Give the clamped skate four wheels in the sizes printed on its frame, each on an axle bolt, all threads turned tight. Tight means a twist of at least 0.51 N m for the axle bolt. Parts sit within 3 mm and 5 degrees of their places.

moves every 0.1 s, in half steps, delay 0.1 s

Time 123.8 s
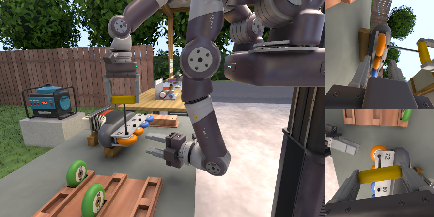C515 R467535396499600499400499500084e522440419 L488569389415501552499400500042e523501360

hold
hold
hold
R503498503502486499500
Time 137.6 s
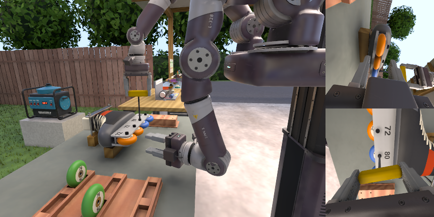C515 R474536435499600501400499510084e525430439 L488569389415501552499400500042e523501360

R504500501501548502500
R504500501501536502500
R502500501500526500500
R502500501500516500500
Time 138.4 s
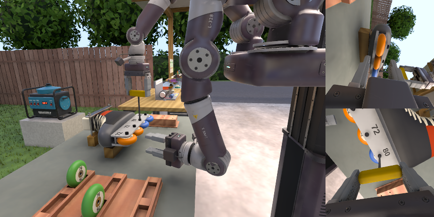C515 R474536435499600501411499546084e525430439 L488569389415501552499400500042e523501360

R504488501500486500500
R504476505500486500500
R507474517502460499500
R507480529500428500500
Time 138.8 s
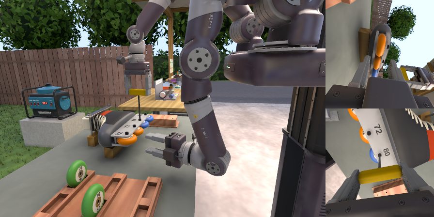C515 R474534435499600500407499537084e525428440 L488569389415501553499400500042e523501360

R508488533500406500500
R508492533500396500500
R507494531500394500500
R507496531500392500500
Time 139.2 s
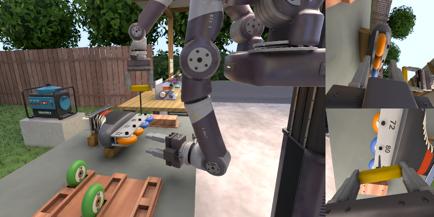C515 R475531442499600500403499476084e527426443 L488569389415501553499400500042e523501360

R509498531500394500500
R510500533502398499500
R507502531502416499500
R507504529500440500500
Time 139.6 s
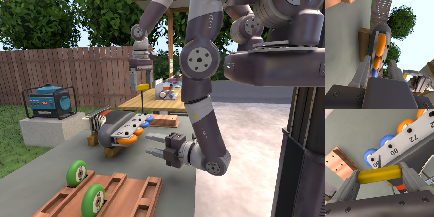C515 R477531448499600500446499416084e528425447 L488569389415501553499400500042e523501360

R505504517500468500500
hold
hold
hold
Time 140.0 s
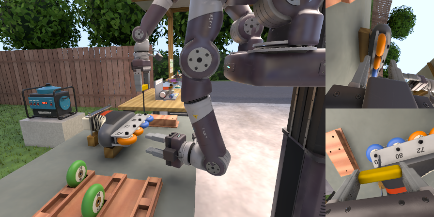C515 R477532452499600500471499404084e528426449 L488569389415501552499400500042e523501360

hold
hold
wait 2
R504498507
R507498515
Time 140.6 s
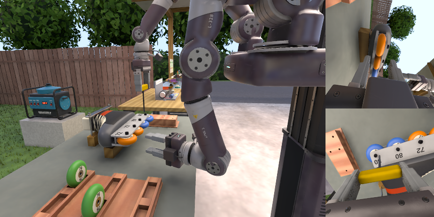C515 R477532452499600500471500404084e528426449 L488569389415501552499400500042e523501360

R508500519
R507504515
R505508509
R503512503
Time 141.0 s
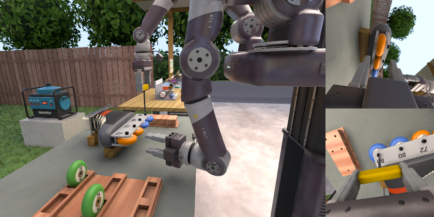C515 R478533455499600500471499404084e528426451 L488569389415501553499400500042e523501360

R502514499
R502512499501502502500
R502508499499512502500
R502506499498526501500
